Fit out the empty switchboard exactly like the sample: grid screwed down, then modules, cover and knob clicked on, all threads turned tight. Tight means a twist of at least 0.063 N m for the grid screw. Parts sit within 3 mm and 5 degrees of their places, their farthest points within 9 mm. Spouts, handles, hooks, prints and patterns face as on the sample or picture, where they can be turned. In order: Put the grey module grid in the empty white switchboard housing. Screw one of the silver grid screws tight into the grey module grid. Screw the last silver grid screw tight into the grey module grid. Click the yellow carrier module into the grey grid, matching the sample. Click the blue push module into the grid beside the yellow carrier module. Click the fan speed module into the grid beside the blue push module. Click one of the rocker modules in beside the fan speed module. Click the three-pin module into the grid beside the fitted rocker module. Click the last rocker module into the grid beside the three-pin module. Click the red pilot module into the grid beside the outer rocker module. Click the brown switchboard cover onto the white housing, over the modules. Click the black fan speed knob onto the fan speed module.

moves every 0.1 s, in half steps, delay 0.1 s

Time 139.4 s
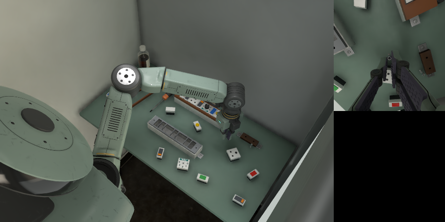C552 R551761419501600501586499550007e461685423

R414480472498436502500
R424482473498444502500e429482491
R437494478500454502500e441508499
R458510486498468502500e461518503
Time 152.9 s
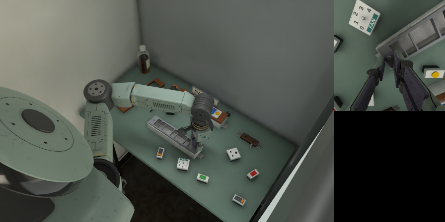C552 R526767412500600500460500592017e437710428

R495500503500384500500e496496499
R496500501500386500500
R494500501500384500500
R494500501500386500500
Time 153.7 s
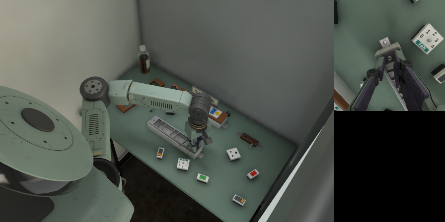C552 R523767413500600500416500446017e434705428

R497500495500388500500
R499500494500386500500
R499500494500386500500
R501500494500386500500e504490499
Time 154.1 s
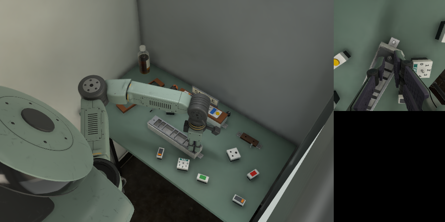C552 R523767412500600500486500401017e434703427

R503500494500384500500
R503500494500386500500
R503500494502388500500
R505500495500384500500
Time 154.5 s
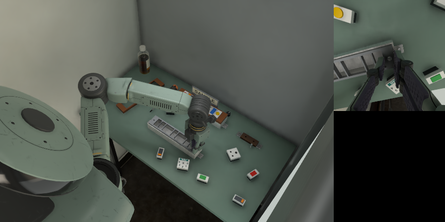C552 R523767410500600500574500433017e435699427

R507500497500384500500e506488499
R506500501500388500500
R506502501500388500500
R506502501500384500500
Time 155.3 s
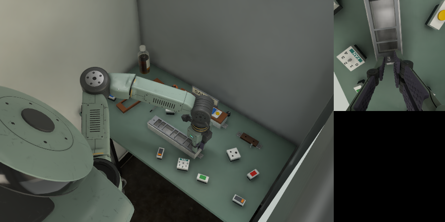C552 R525767410500600500560500580017e438690425

R499502504500460500500
R500502502
hold
hold
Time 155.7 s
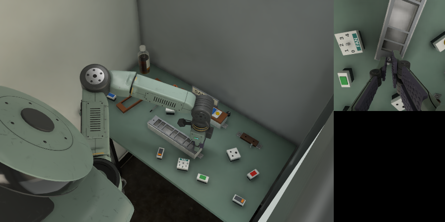C552 R526767411500600500537500593008e438687425

hold
hold
hold
hold
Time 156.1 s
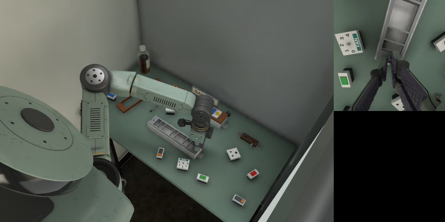C552 R526767411500600500538500593007e438687425

hold
R498500498500548500500
R497500495500598500500
R497500495500614500500
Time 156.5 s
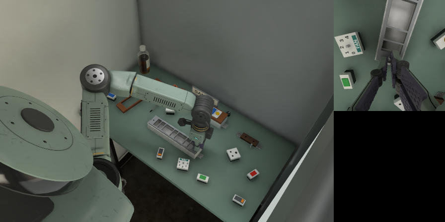C552 R525767411500600500551500586007e438688425

R495500495500614500500
R494500497500614500500
R494500499500614500500
R494500501500616500500
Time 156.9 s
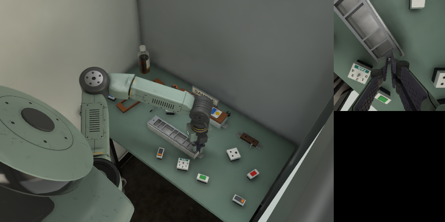C552 R524767410500600500598500518007e437692426

R494500501500616500500
R495500503500614500500
R495500503500616500500
R495500505500614500500e493524503
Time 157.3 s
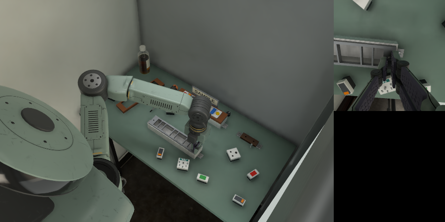C552 R523767410500600500569500428007e434697427

R497500506500614500500
R499500506500614500500
R499500506500614500500
R501500506500614500500
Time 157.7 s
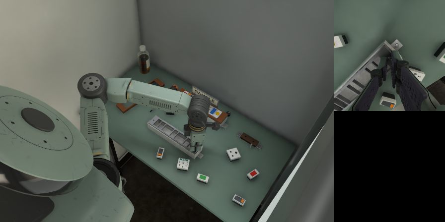C552 R523767411500600500500500400007e434701427

R503500507500616500500
R503500505500616500500
R505500505500614500500
R506500503500616500500e504518503
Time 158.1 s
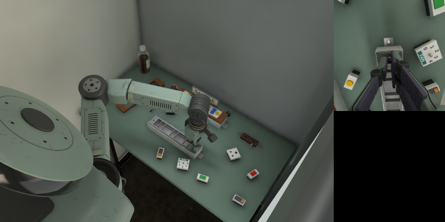C552 R523767413500600500417500444007e434704428

R506500503500616500500
R506500501500616500500
R506500499500612500500
R507500497500616500500
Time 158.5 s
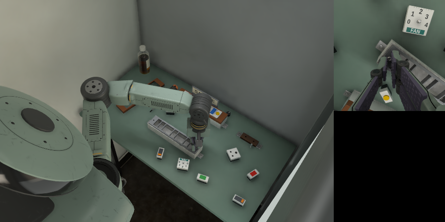C552 R525767413500600500404500526007e436707428

R505500497500616500500
R505500497500618500500
R503500494500612500500
R503500496500594500500
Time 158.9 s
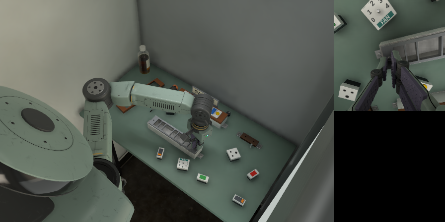C552 R526767412500600500458500591007e437708428

R501500496500576500500
R501500496500568500500e500524502
R500498498500542500510e506550501
R500498500500516500500
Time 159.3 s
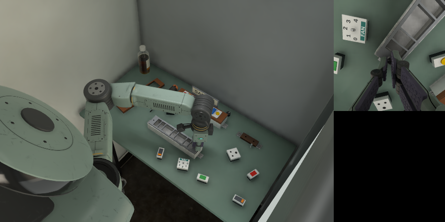C552 R526767411500600500509500600007e437711428

hold
R500500500
R500502500500500500500
hold
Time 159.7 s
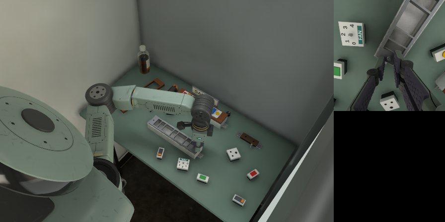C552 R526767411500600500516500599017e437715428

R500500502500474500500
R499498504500428500500
R499498506500396500500
R499498506500386500500e498498500
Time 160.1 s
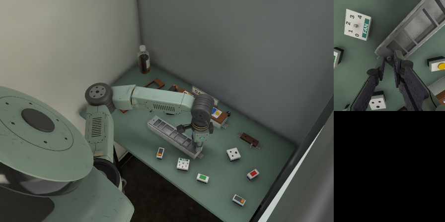C552 R526767412500600500470500595017e437714428

R497500506500388500500
R495500503500386500500
R493500503500386500500e492498500
R494500501500384500500
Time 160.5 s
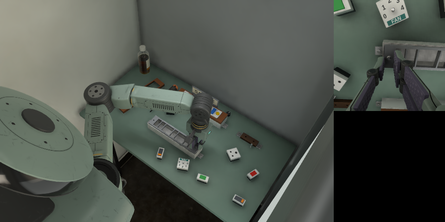C552 R525767413500600500413500549017e436714428

R494500501500386500500
R494500499500388500500e494502501
R494500497500384500500
R494500497500386500500
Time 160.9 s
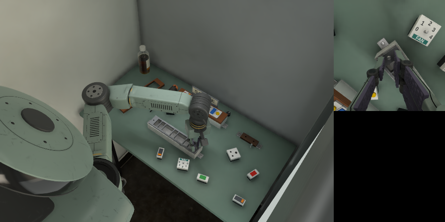C552 R523767413500600500406500466017e435713428

R496500497500386500500
R497500495500384500500
R497500495500384500500
R499500496500388500500e498496500
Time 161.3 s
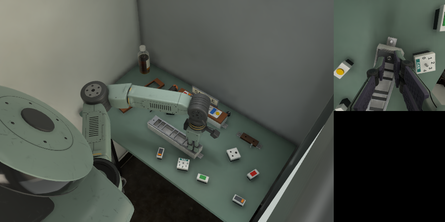C552 R523767412500600500465500406017e434712428

R499500494500386500500
R501500492500386500500
R503500494500386500500e504496501
R505500495500388500500
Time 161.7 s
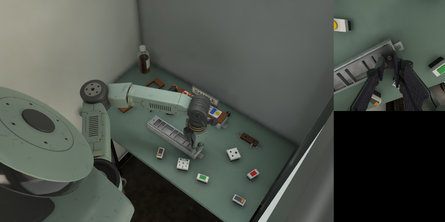C552 R523767411500600500549500413017e434710428

R505500497500386500500
R505500497500388500500
R506500499500384500500e504492501
R506500499500386500500
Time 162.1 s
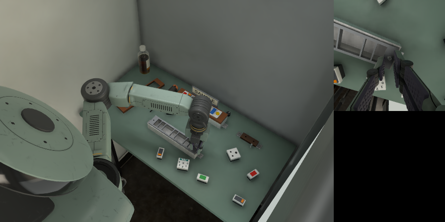C552 R524767410500600500600500491017e435708428

R506502501500384500500
R506502501500388500500e504496501
R506502503500408500500
R502502502500450500500
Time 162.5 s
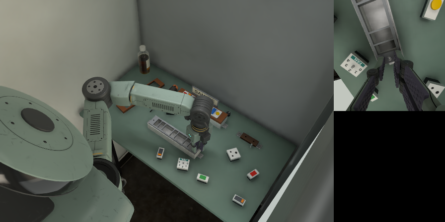C552 R525767410500600500575500566017e437706428

R500502502500476500500
R500502502500486500500
R500502500500488500500
R500502500500486500500
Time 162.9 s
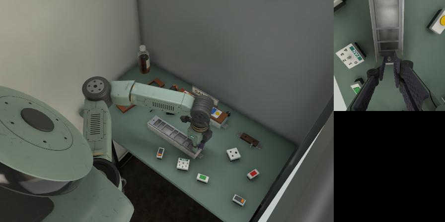C552 R525767410500600500566500575017e437706428

R500502500500486500500
R502502502500486500500
R502504502500486500500
R500504502500486500500
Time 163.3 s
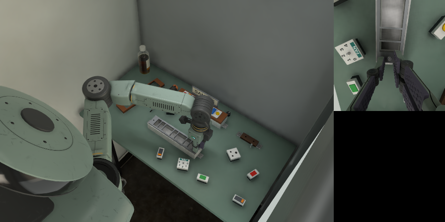C552 R525767411500600500556500583017e437705428

R500504500500486500500
R502504500500486500500
R502504500500486500500
R502504500500486500500
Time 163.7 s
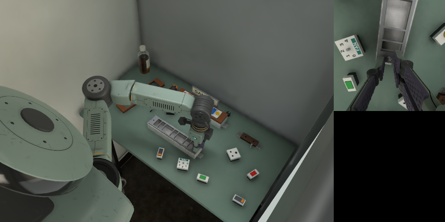C552 R525767411500600500548500588017e437705428

R503506496500488500500e506432491
R500506498500488500483e516352470
R500504502500488500500e517368466
hold
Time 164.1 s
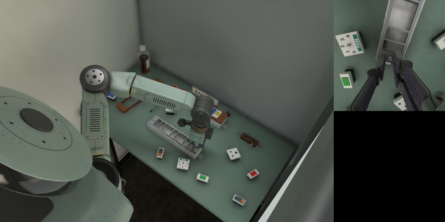C552 R525767410500600500538500592011e439684423

hold
hold
hold
hold
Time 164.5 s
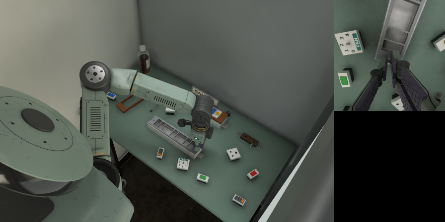C552 R526767411500600500538500593007e439682423

hold
hold
hold
R498502498500546500500
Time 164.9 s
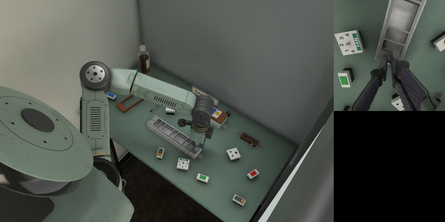C552 R526767411500600500538500593007e439682423

R497502495500590500500
R494502497500608500500
R494502497500608500500
R494502499500610500500
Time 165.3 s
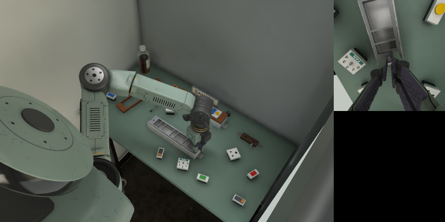C552 R525767410500600500590500544007e438687424

R494502499500610500500
R494502501500610500500
R494502501500610500500
R493502503500608500500
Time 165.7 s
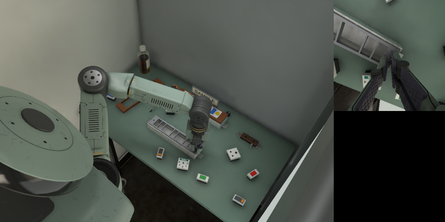C552 R524767410500600500597500475007e436690425

R493502503500610500500
R495502505500608500500
R495502505500610500500
R497502506500610500500
